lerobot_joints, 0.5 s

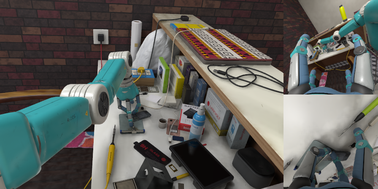R joints 63 32 15 28 -2 -92 78, 589 -541 17, -4 -22 -97, -12 -97 22, 1, tips 0 -9 121, 76 0 121, 0 6 122, -77 0 122. L joints 37 45 -15 137 -82 46 -85, 338 61 326, 8 -99 -7, -95 -10 31, 126, tips 0 73 123, 73 0 123, 0 -73 123, -73 0 123. Torso joints 362. Camera -131 -443 528, 85 -16 -51, -14 -99 7
{"right_j1.pos": 62.9, "right_j2.pos": 32.1, "right_j3.pos": 15.4, "right_j4.pos": 28.2, "right_j5.pos": -2.5, "right_j6.pos": -92.4, "right_j7.pos": 77.6, "right_grip.pos": 1, "right_thumb_x.pos": 0.0, "right_thumb_y.pos": -8.8, "right_thumb_z.pos": 120.5, "right_index_x.pos": 76.0, "right_index_y.pos": 0.0, "right_index_z.pos": 121.4, "right_middle_x.pos": 0.0, "right_middle_y.pos": 5.8, "right_middle_z.pos": 122.1, "right_ring_x.pos": -76.9, "right_ring_y.pos": 0.0, "right_ring_z.pos": 121.6, "left_j1.pos": 37.3, "left_j2.pos": 45.4, "left_j3.pos": -14.7, "left_j4.pos": 136.7, "left_j5.pos": -81.9, "left_j6.pos": 46.0, "left_j7.pos": -85.4, "left_grip.pos": 100, "left_thumb_x.pos": 0.0, "left_thumb_y.pos": 72.7, "left_thumb_z.pos": 123.1, "left_index_x.pos": 72.8, "left_index_y.pos": 0.0, "left_index_z.pos": 123.1, "left_middle_x.pos": 0.0, "left_middle_y.pos": -72.8, "left_middle_z.pos": 123.1, "left_ring_x.pos": -72.8, "left_ring_y.pos": 0.0, "left_ring_z.pos": 123.1, "t1.pos": 362.1}

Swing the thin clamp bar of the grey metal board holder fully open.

{"right_j1.pos": 62.8, "right_j2.pos": 32.0, "right_j3.pos": 15.4, "right_j4.pos": 28.8, "right_j5.pos": -2.4, "right_j6.pos": -92.5, "right_j7.pos": 77.2, "right_grip.pos": 5, "right_thumb_x.pos": 0.0, "right_thumb_y.pos": -10.7, "right_thumb_z.pos": 120.8, "right_index_x.pos": 75.7, "right_index_y.pos": 0.0, "right_index_z.pos": 121.5, "right_middle_x.pos": 0.0, "right_middle_y.pos": 7.8, "right_middle_z.pos": 122.4, "right_ring_x.pos": -77.3, "right_ring_y.pos": 0.0, "right_ring_z.pos": 122.1, "left_j1.pos": 37.3, "left_j2.pos": 45.4, "left_j3.pos": -14.7, "left_j4.pos": 136.7, "left_j5.pos": -81.9, "left_j6.pos": 46.0, "left_j7.pos": -85.4, "left_grip.pos": 100, "left_thumb_x.pos": 0.0, "left_thumb_y.pos": 72.7, "left_thumb_z.pos": 123.1, "left_index_x.pos": 72.8, "left_index_y.pos": 0.0, "left_index_z.pos": 123.1, "left_middle_x.pos": 0.0, "left_middle_y.pos": -72.8, "left_middle_z.pos": 123.1, "left_ring_x.pos": -72.8, "left_ring_y.pos": 0.0, "left_ring_z.pos": 123.1, "t1.pos": 362.1}
